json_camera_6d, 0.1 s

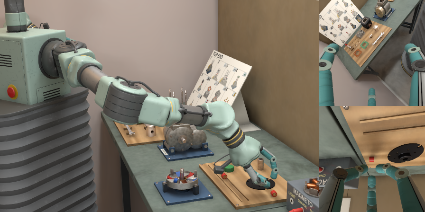R 303 206 1424, 62 73 29, 28 -55 79, 20, tips 0 -18 146, 15 9 146, -16 9 147. L -396 -197 2055, 76 65 2, -21 27 -94, 142, tips 0 82 147, 71 -41 147, -71 -41 147. Base. Camera 669, -4 -96 -28
{"right": {"position": [0.303, 0.206, 1.424], "rotation": [-0.737, 0.404, 0.541, 0.278, -0.549, 0.789], "gripper": 0.020, "thumb": [0.000, -0.018, 0.146], "index": [0.015, 0.009, 0.146], "middle": [-0.016, 0.009, 0.147]}, "left": {"position": [-0.396, -0.197, 2.055], "rotation": [0.614, -0.710, -0.345, -0.210, 0.273, -0.939], "gripper": 0.142, "thumb": [0.000, 0.082, 0.147], "index": [0.071, -0.041, 0.147], "middle": [-0.071, -0.041, 0.147]}, "base": [0.000, 0.000, 0.000]}

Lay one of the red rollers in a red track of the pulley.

{"right": {"position": [0.315, 0.221, 1.429], "rotation": [-0.739, 0.406, 0.537, 0.279, -0.541, 0.793], "gripper": 0.024, "thumb": [0.000, -0.021, 0.146], "index": [0.017, 0.009, 0.146], "middle": [-0.018, 0.010, 0.146]}, "left": {"position": [-0.396, -0.197, 2.055], "rotation": [0.614, -0.710, -0.345, -0.211, 0.274, -0.938], "gripper": 0.142, "thumb": [0.000, 0.082, 0.147], "index": [0.071, -0.041, 0.147], "middle": [-0.071, -0.041, 0.147]}, "base": [0.000, 0.000, 0.000]}
